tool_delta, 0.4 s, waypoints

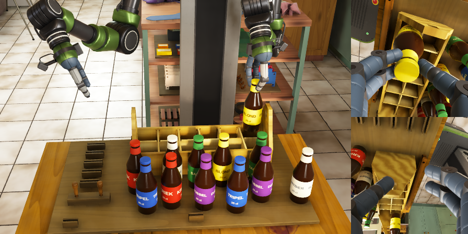R -267 575 1140, 32 94 11, -32 0 95, 39, tips 0 -28 146, 12 27 147, -12 27 147. L 245 580 1179, -1 100 2, 24 2 -97, 17, tips 0 16 144, 12 -17 146, -12 -18 146. Base. Camera 1599, 0 51 86, 100 0 0

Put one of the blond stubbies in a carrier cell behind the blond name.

R500500500500500500501t500500500i500500500m500500500 L500501525500500500486t500480491i500516494m500517493 B500500500
